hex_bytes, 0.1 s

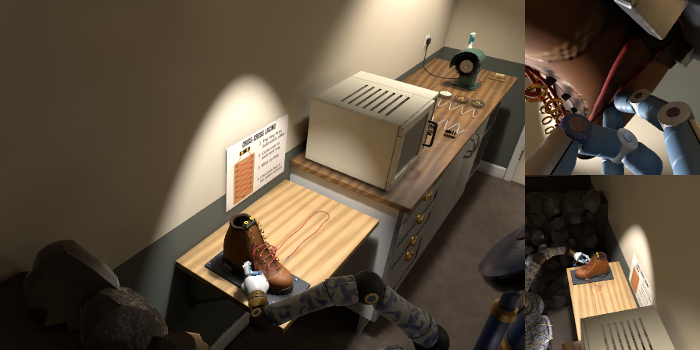R 14 1138 1167, -14 11 98, -99 2 -14, 16, tips 0 27 99, 9 6 147, -8 5 147. Base. Camera 2038, 3 54 84, 100 -5 0

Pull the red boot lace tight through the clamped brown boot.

80D802801800800800E3680080D812800800800800800800800800800
